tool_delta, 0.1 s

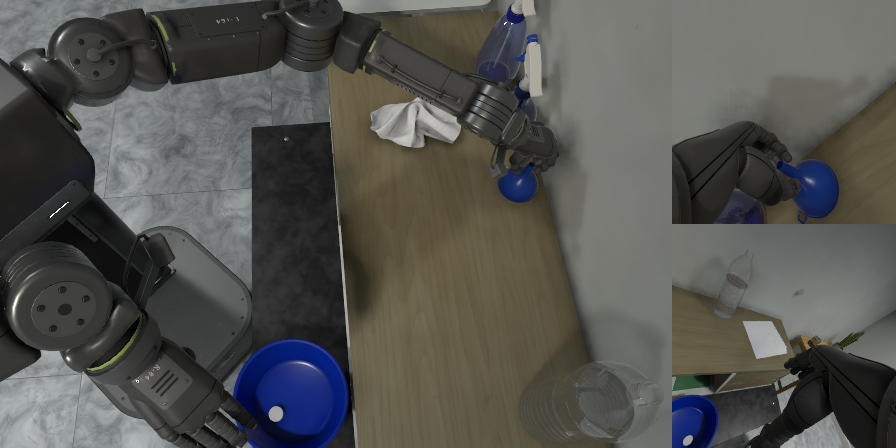R -138 549 55, 0 100 0, 75 0 -66, 81, tips 13 -10 103, 18 89 104, 3 90 105, -11 90 102, -24 88 86. L 322 799 457, 9 100 1, -99 9 -10, 22, tips 13 -24 104, 18 -56 105, 4 -59 105, -10 -59 102, -23 -61 92. Camera 1174, -2 91 40, 100 2 0

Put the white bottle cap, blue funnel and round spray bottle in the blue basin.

R500500500500500500500 L500500500500500500503t500503500i500499500m499501500r500500500l500500500
